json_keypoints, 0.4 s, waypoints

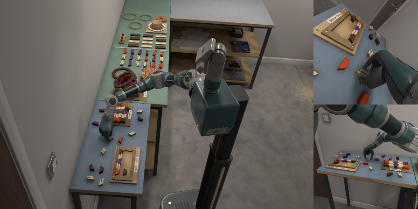R 522 -243 30, 2 2 -100, 38 92 3, 17, tips 15 24 124, 15 70 126, 6 43 74, -10 40 66, -21 39 60. Base. Camera 570 1023 1433, -18 -72 -67, -98 20 5
{"arm": {"points": [519.7, -246.2, 149.9, 515.1, -260.4, 29.4, 529.2, -226.1, 30.5], "thumb": [15.2, 24.3, 124.4], "index": [15.2, 69.7, 125.7], "middle": [6.1, 43.0, 73.8], "ring": [-9.7, 39.9, 66.1], "little": [-21.0, 38.8, 59.7]}, "base": [0.0, 0.0, 0.000]}

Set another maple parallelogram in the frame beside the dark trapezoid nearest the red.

{"arm": {"points": [519.6, -246.7, 141.3, 517.3, -255.2, 21.0, 526.8, -232.1, 21.7], "thumb": [15.2, 31.7, 124.4], "index": [15.9, 58.7, 125.8], "middle": [6.1, 43.2, 74.1], "ring": [-9.8, 39.8, 65.9], "little": [-20.9, 39.2, 59.4]}, "base": [-0.1, 0.1, 0.000]}
